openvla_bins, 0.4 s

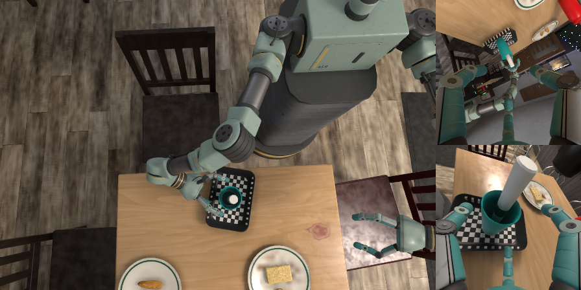R -5 191 946, 76 46 45, -46 88 -13, 120, tips 0 -74 147, 60 35 147, -52 30 146. L 406 236 762, -84 0 55, -12 97 -20, 84, tips 0 50 147, 43 -25 147, -43 -25 147. Camera 1865, 0 -21 -98

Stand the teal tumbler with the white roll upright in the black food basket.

104 109 96 128 128 128 214 128 128 128 128 128 128 128 128 128 128 128 128 128 128 128 151 128 128 128 128 128 128 128 128 128
